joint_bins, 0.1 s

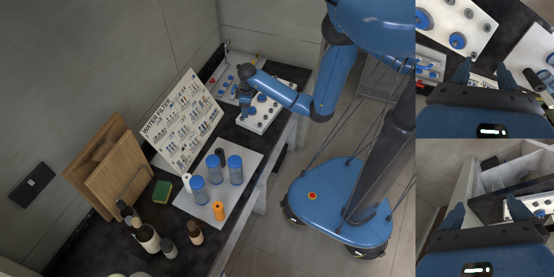R joints -26 -17 126 0 -92 0, 355 -82 913, 27 13 -95, -43 90 0, 94. L joints 34 -5 118 0 -110 15, 349 400 920, 5 4 -100, -76 64 -1, 58. Torso joints 751. Base. Camera -513 856 1988, 59 -17 -79, -44 -89 -13

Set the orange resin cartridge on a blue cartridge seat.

128 128 128 128 128 128 255 144 127 134 129 126 118 157 128 128 128 128
